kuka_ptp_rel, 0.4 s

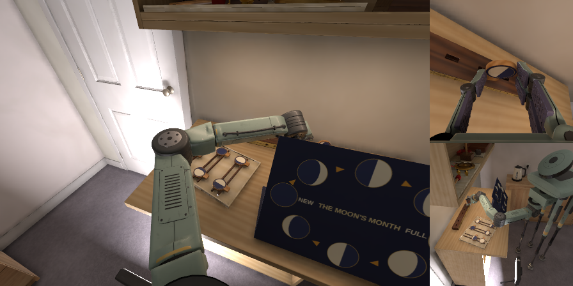R joints -5 95 86 101 -60 -54 86, 685 -527 86, 40 -66 -63, -35 -75 56, 48. Torso joints 600. Base. Camera 239 -23 511, 75 -21 -63, -26 -96 0

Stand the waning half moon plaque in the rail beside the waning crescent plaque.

PTP_REL {A1 4.07, A2 -0.38, A3 2.00, A4 -1.07, A5 6.89, A6 2.25, A7 1.58}
GRIP(38.9)
